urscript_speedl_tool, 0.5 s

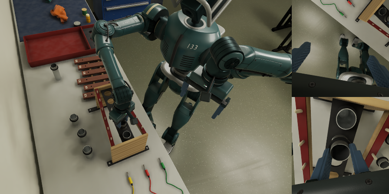R -28 813 452, 0 100 1, -64 1 -77, 35. L 220 506 362, 0 100 0, -76 0 65, 110. Base. Camera 1029, 8 80 59, 100 -10 0

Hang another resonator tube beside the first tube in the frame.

speedl(in_tool([0.000, 0.000, 0.050, 0.01, 0.00, 0.00]), a=5) # right
rq_move(149) # right
speedl(in_tool([0.000, 0.000, 0.000, 0.00, 0.00, 0.00]), a=5) # left
rq_move(0) # left
set_base([0.000, 0.000, 0.000])
